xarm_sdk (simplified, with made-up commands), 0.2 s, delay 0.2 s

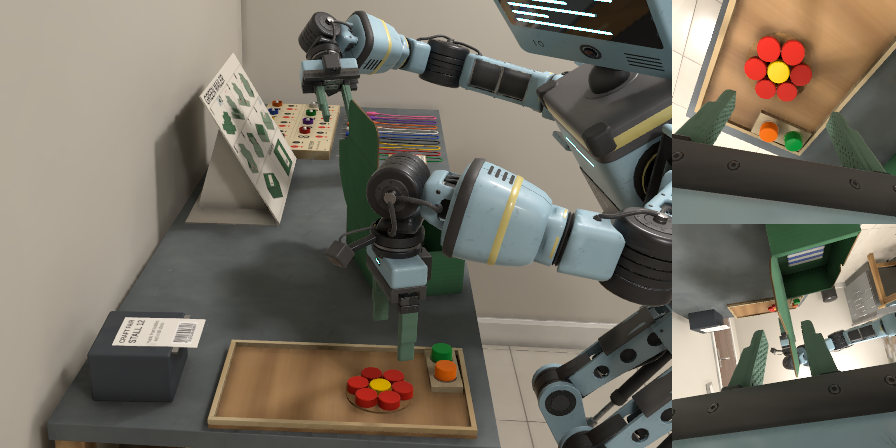R 613 -136 234, -17 80 -58, -98 -19 2, 36. L 557 455 96, -1 -1 -100, 22 -97 1, 97. Base. Camera 673 1438 665, -4 -92 -39, -100 3 2
right.set_servo_cartesian([613.1, -136.4, 234.1, 177.9, 54.7, -80.7])
right.set_gripper_position(282)
left.set_servo_cartesian([556.7, 455.3, 96.4, 179.5, 0.5, 12.9])
left.set_gripper_position(748)
base.move(0.0, 0.0, 0.0)

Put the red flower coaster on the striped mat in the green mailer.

right.set_servo_cartesian([613.0, -136.5, 234.1, 177.9, 54.7, -80.7])
left.set_servo_cartesian([575.5, 464.3, 91.1, 179.8, 0.2, 12.9])
